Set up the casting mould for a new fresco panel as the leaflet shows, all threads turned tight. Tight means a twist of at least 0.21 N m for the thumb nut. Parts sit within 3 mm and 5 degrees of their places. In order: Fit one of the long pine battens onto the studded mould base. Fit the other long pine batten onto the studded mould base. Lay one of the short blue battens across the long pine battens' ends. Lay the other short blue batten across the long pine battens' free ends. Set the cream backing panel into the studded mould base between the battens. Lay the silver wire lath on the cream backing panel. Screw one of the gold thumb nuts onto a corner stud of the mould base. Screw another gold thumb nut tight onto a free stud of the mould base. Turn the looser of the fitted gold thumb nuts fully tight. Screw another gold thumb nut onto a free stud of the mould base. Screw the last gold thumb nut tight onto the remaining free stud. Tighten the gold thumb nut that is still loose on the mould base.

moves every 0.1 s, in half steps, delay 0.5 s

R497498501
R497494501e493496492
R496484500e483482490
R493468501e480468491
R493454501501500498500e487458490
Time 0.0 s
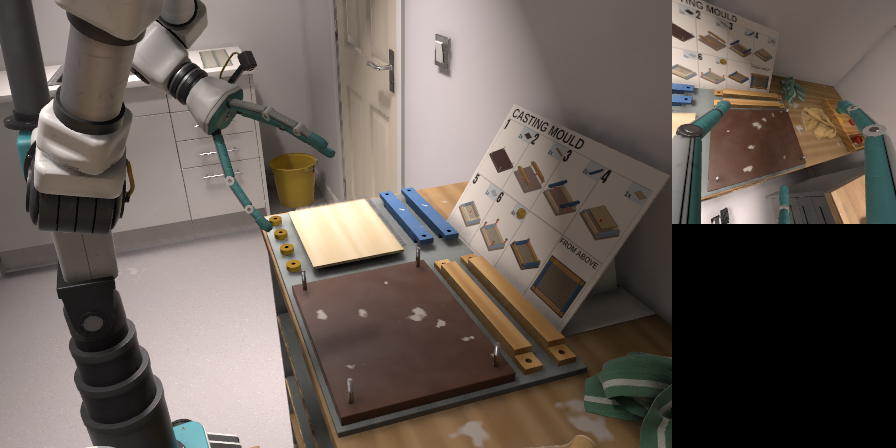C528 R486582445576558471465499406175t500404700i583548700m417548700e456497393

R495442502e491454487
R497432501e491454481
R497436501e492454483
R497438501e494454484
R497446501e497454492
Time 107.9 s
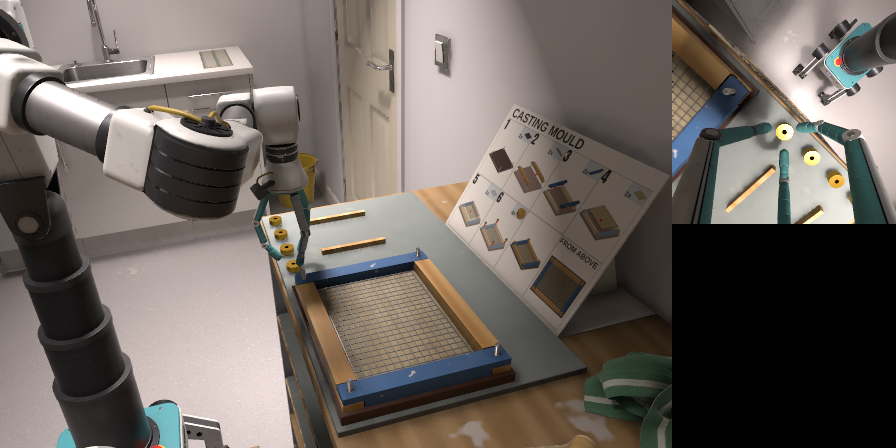C528 R472644489500600500449500586043t500472700i524514700m476514700e459559399

Rt500501499i498499499m502499499
Rt500506498i491495497m508496497
Rt500511496i485492494m514492494
Rt500514496i481489493m519490493
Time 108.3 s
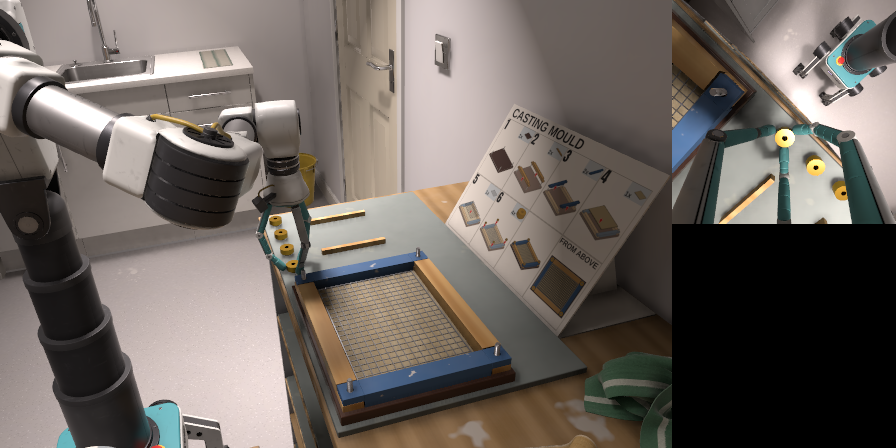C528 R472649488500600500449500586028t500480700i518510700m483510700e458562399

hold
Ri481489492
R497490501e502490496
R497478501m517491494e504480495
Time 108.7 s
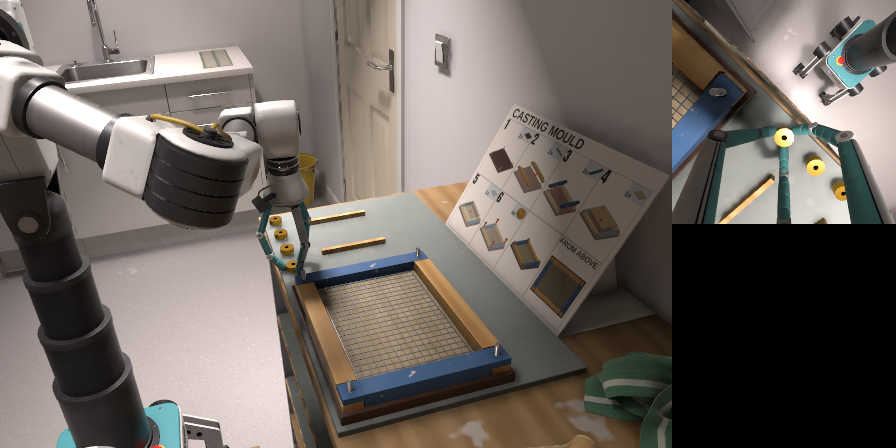C528 R472649488500600500449500586024t500482699i517509700m484509700e458562399

R499458497500488500500e504472491
R500440491500470500500
R501432478500440500500
R502434466500410500500
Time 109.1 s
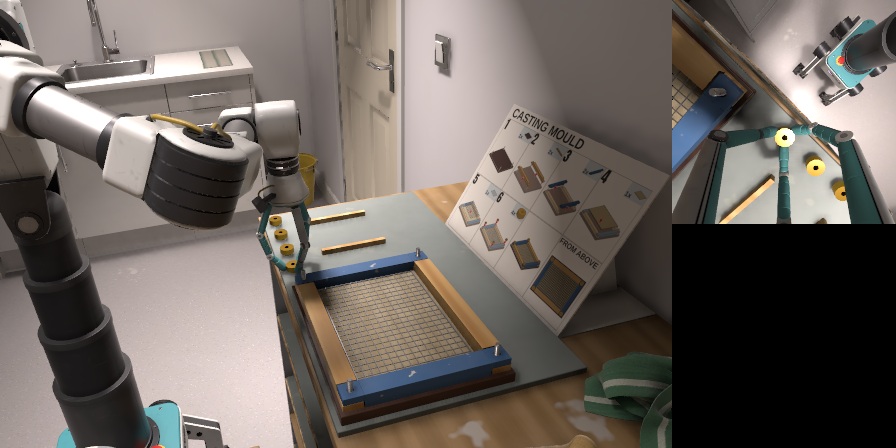C528 R472649488500600500449500586023t500483699i517509700m485509699e458562399

R502448457500388500500
R502460453500374500500
R502474453500370500500e481464454
R502484453498368499500e481468456
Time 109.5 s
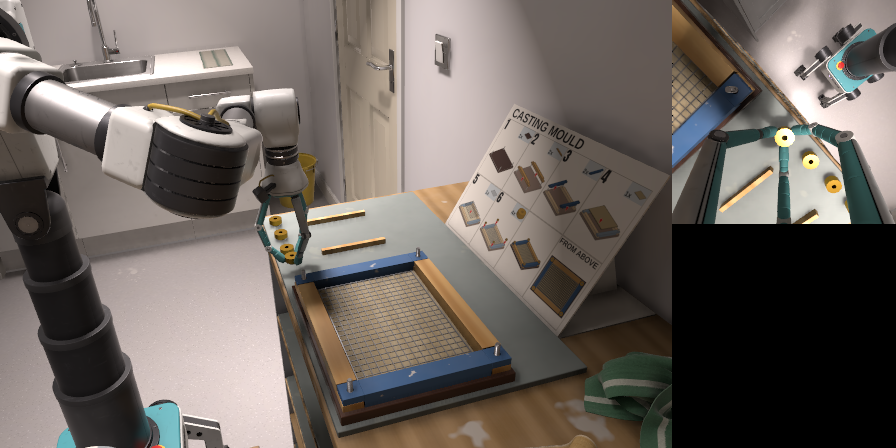C528 R472642488500600500441500580023t500483699i516509700m485509699e459558398

R505490452498368499500e478474457
R505492452500366500500e476474456
R502494453500368500500
R501494454500372500500i481490493
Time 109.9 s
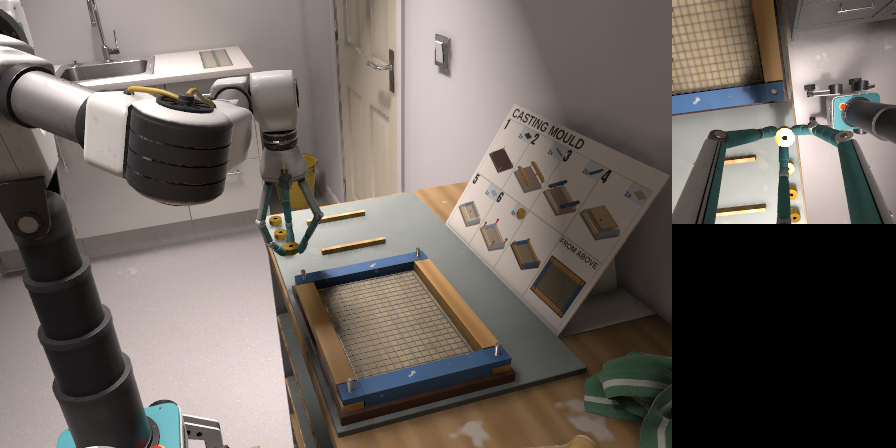C528 R473634480500600501404499528023t500483699i516509700m485509699e457551392

R500494461501390498500
R501494470500416500500
R499496482500446500500
R499496493
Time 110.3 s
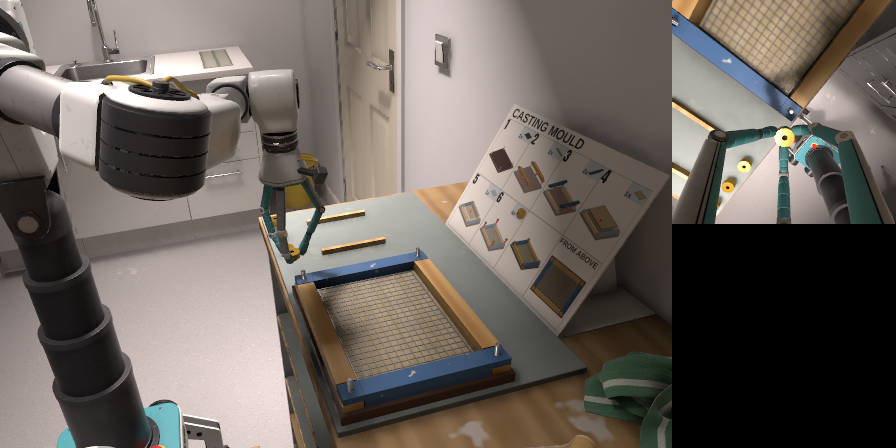C528 R474632472499600500412499452023t500483699i516509700m485509699e454546385

Rm518492493
hold
hold
R509500504501492498500
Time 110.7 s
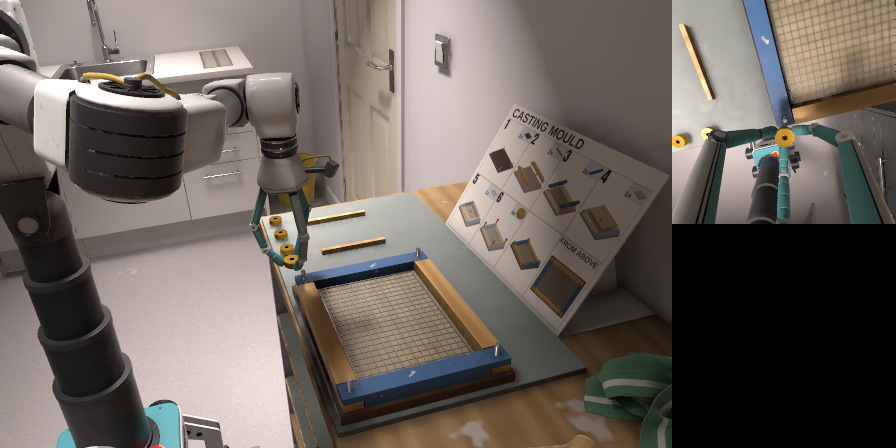C528 R474632465500600500456500410023t500483699i516509700m485509699e450544379

R519502507501484498500
R523504508500482500500
R518506508498486499500
R510506507
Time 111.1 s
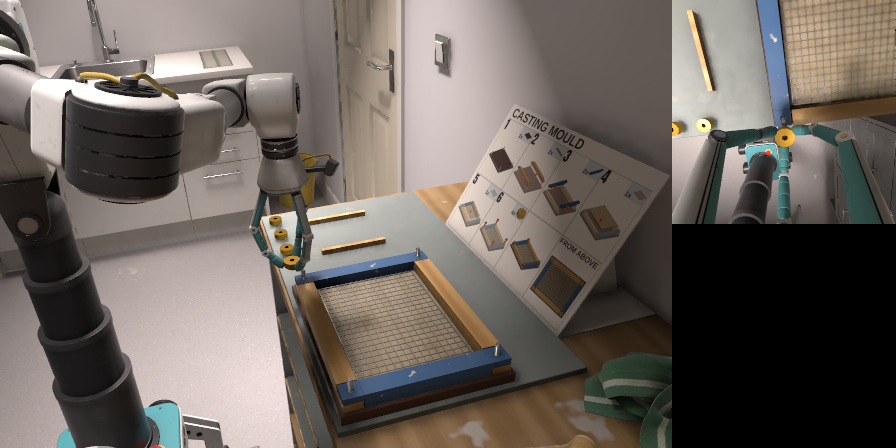C528 R475632464499600500463500407023t500483699i516509700m485509699e449543378

R503508503500496500500
R499510502500498500500
R497514501
R497518501
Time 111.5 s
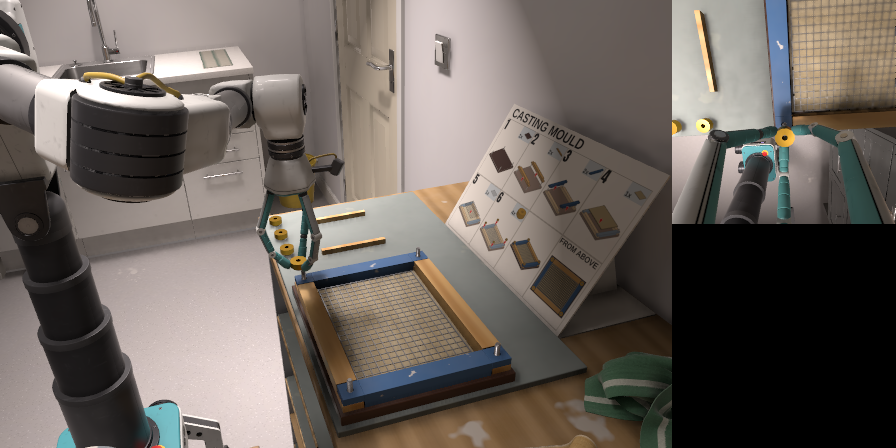C528 R478633465500600500470500405023t500483699i516509700m485509699e450543379

R496522500
R496516500
hold
hold
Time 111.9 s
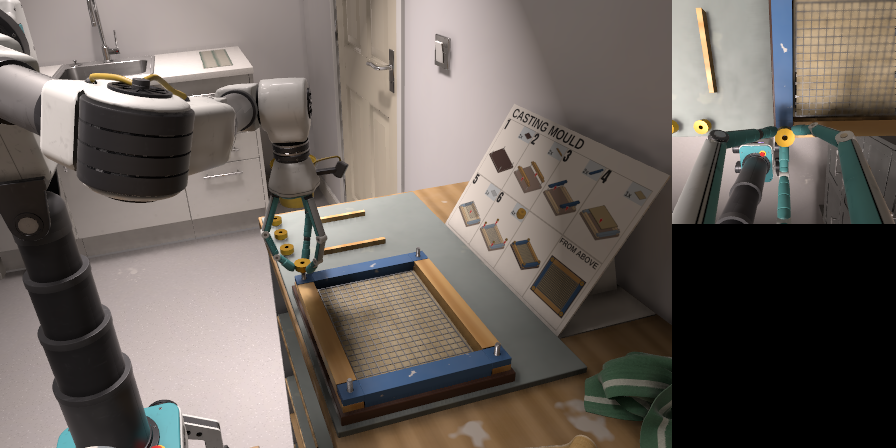C528 R479634465500600500473500404023t500483699i516509700m485509699e451544380

R497500501500550500500t500515495i476488490m521490492e497498497
R497500501500600500500t500519493i470485487m526487489
R497500501500638500500t500520493m527486489
R497500501500648500500i469485486
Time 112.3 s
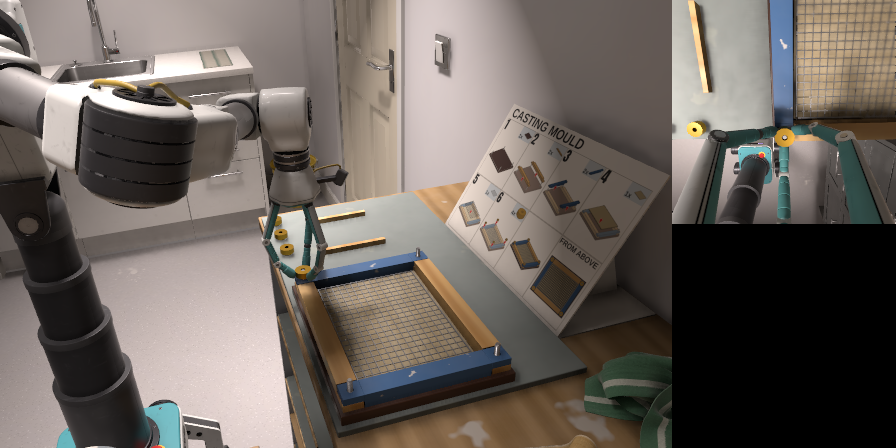C528 R479638465500600500473500404023t500483699i517509700m485509699e451546381

R497500501500650500500i469485487
R496500500500652500500e494512495
R496500500500652500500
R496500500500652500500
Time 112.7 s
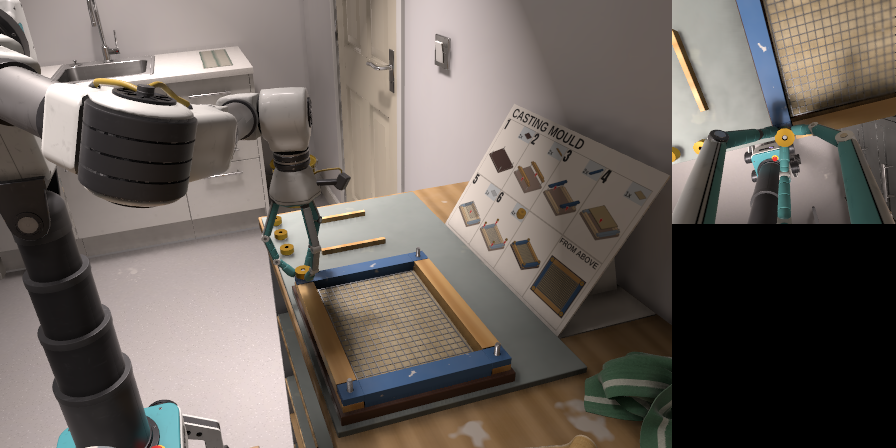C528 R479638465500600500443500418022t500483698i517509699m486509699e451546381

R496500500500652500500
R495500502500652500500e494514495
R493500501500652500500
R493500501500652500500
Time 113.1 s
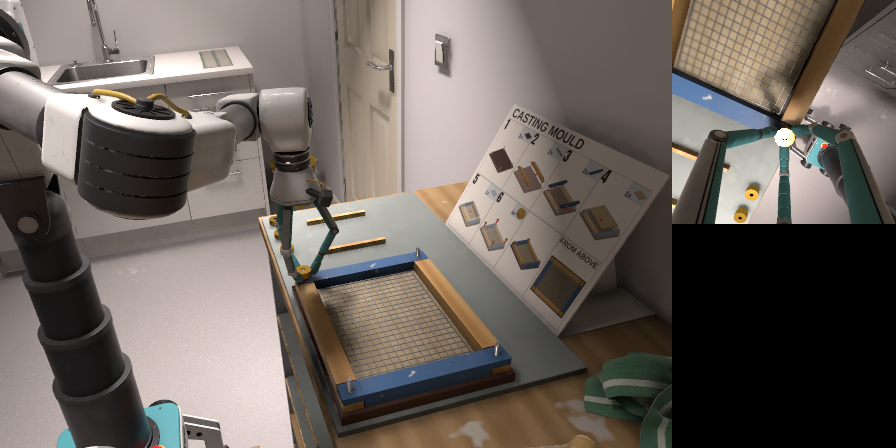C528 R479638465500600500400500492022t500483699i517509699m486509699e450549380

R493500501500652500500
R494500504502652501500e495512497
R494500504502650501500
R494500504502650501500
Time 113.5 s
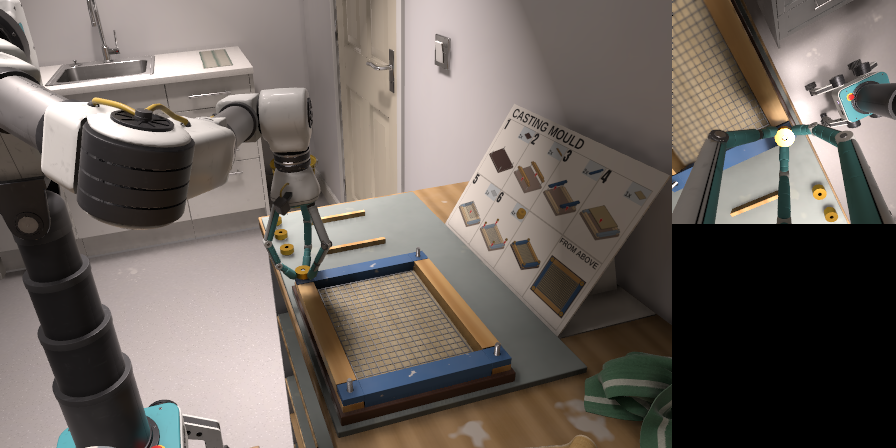C528 R479638465500600500432500573022t500483699i516509699m486509699e449551380

R494500504499650502500
R495500506499652502500e496516500
R495500506500652500500e495512497
R496500505500652500500e495510497
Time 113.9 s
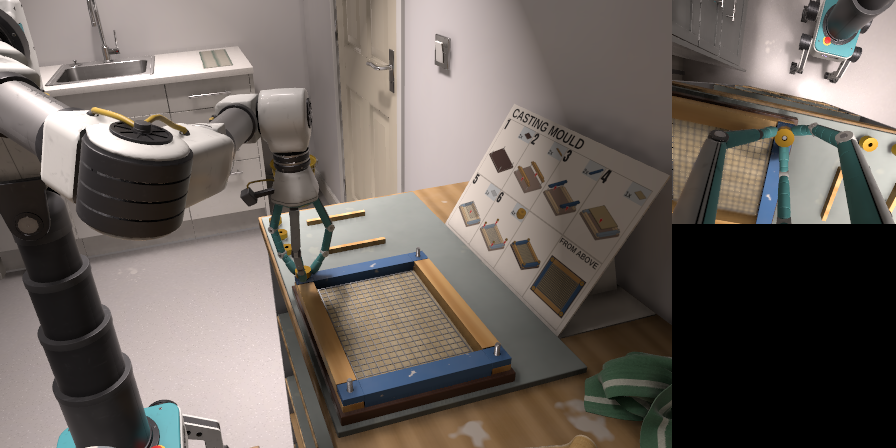C528 R479638465501600500515500599022t500483699i516509699m485508699e449554380

R496500505500652500500
R497500505502652501500
R497500505500652500500
R497500505500650500500t501519493m529487488
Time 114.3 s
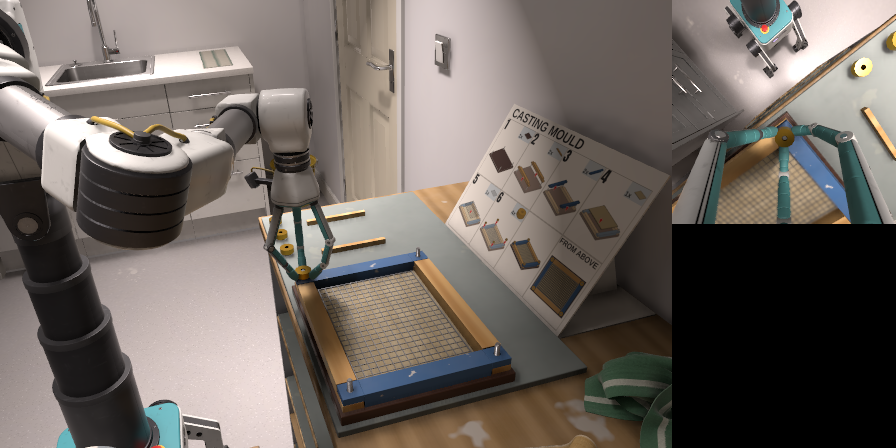C528 R479638465500600500586500551022t500483698i516509699m485509699e448556380

R497500505500650500500e493514497
R498500504500644500500t500514496i477488491m522490492
R498500504500606500500t500505499i492496498m507496498
R498500504500560500500t500499500i500501500m499500500
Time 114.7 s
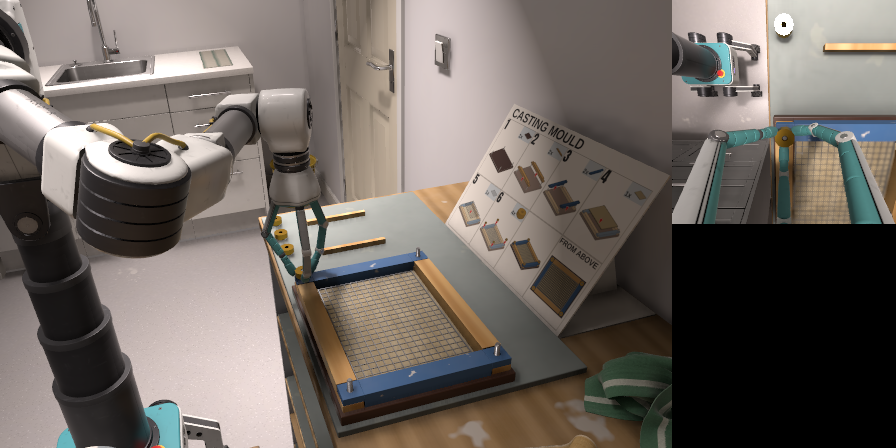C528 R479638465500600500593500464022t500483698i516510699m485509699e447558380

Rt500499500i501501500m499500500
Rt500498500i501501500m499500500
Rt500498500i501501500m498501500
Rt500495500i503502500m495502500
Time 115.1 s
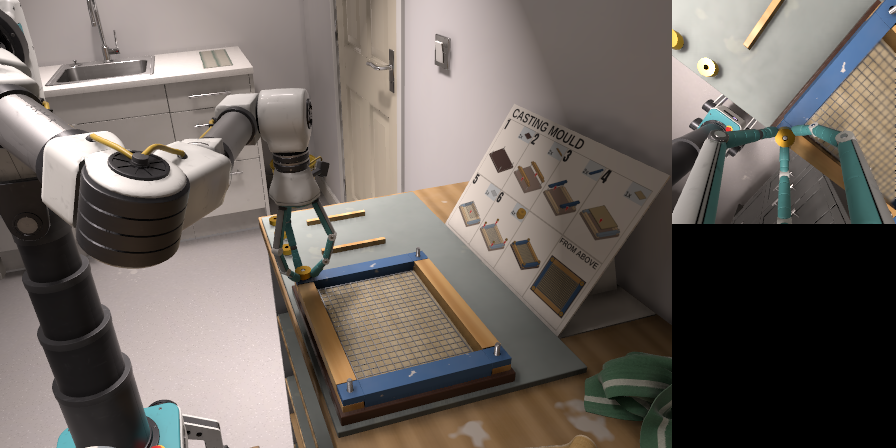C528 R479638465500600500533500406022t500483698i516510700m485509699e447561380

Rm496502500
R497498501500498500500t500497501
R498496499500460500500t500498501
R496496498500412500500
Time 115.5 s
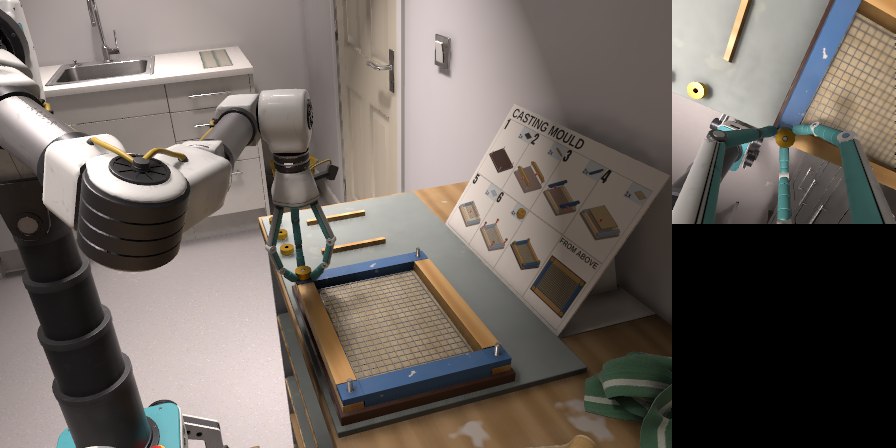C528 R479638465500600500517500401027t500481699i518511700m483510700e446562380

R498494499501372498500e501482494
R498496499501354498500
R500494500500350500500
R498496499500350500500e503478495
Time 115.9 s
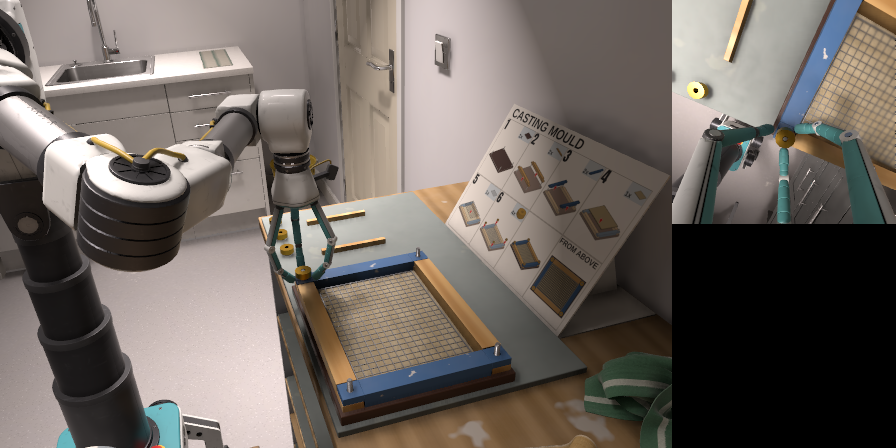C528 R479639465500600500518500402036t500476699i521513700m479512700e446562380

R500496500500350500500
R500496500500350500500
R497496501500348500500
R497496501500348500500e503482497
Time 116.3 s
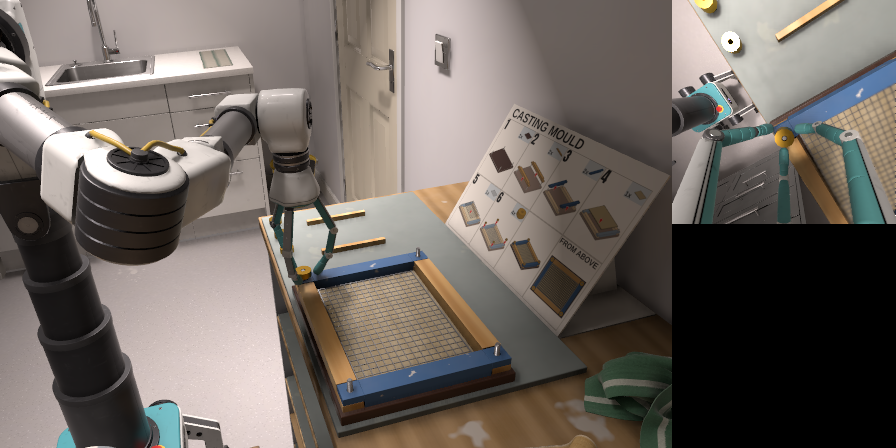C528 R479638465500600500579500438037t500475700i521513700m479512700e447560380

R497498503500348500500
R497498501501350498500
R497498501500350500500
R497498501500350500500e502482496
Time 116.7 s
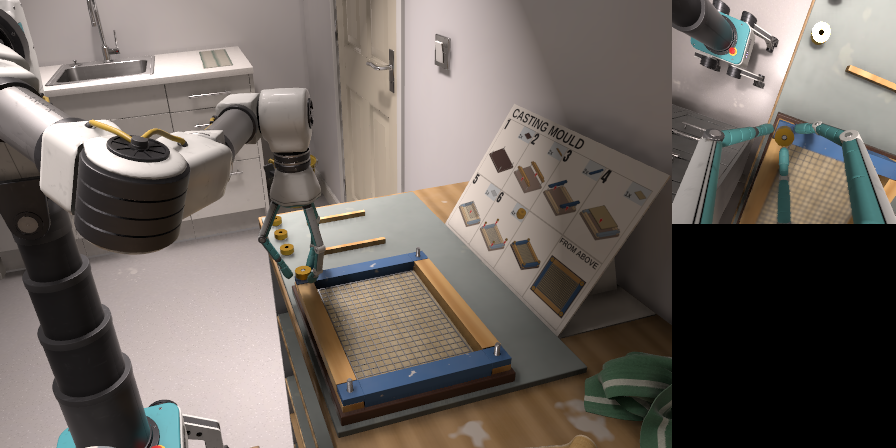C528 R479638465500600500598500522037t500475700i521513700m479512700e447557380

R499498502500348500500
R497498503500348500500
R497496501501348498500
R497498501501350498500e500486496
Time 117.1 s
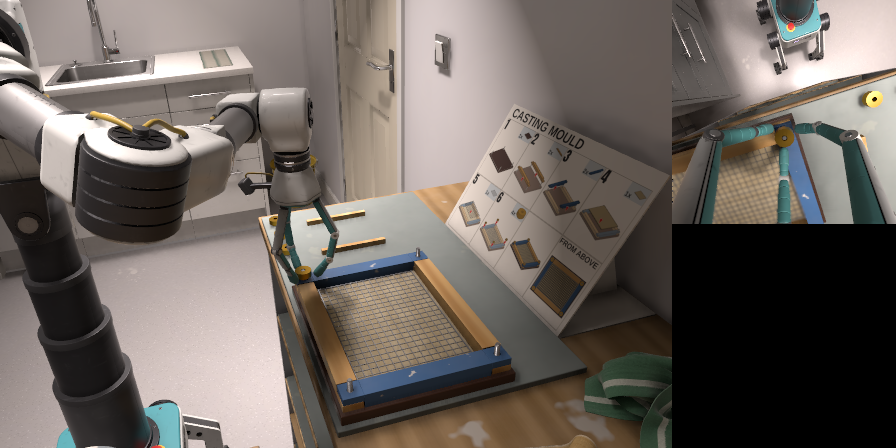C528 R479638465500600500544500590037t500475700i521513700m479512700e448555380

R499498502501350498500
R499498502500350500500
R497498501498348499500e503484499
R497496501500348500500
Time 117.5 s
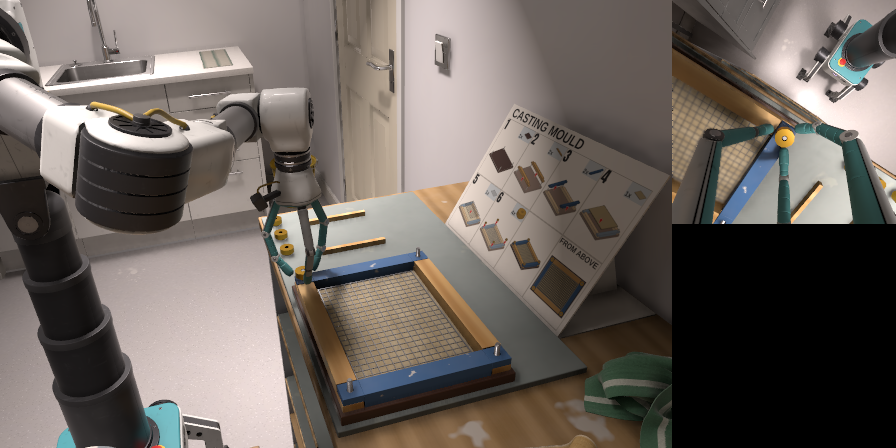C528 R479638465499600500458500591037t500475700i521513700m479512700e449552380

R497496503500348500500
R497496503500350500500
R497498501501350498500e501484498
R497498501501352498500t500502500i498498500m502499500
